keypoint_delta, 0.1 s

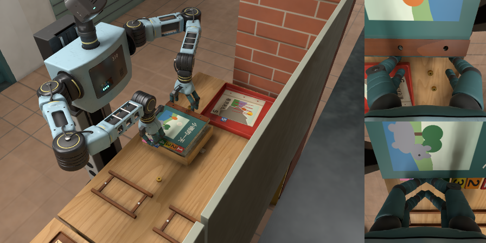R -158 951 834, 4 100 7, 84 0 -55, 0, tips 17 -4 130, 19 7 131, -19 5 131, -19 -6 130. L -34 950 1036, -6 100 -7, -84 -1 54, 90, tips 18 53 132, 19 -54 131, -19 -53 131, -19 53 131. Base. Camera 1048, -3 71 70, 100 5 0

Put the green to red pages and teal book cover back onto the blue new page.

R503506506501499503502499503t501510495i500484492m500484492r500515493 L496505495503501495495500499t503498500i500499500m500500500r500500500 B500500500
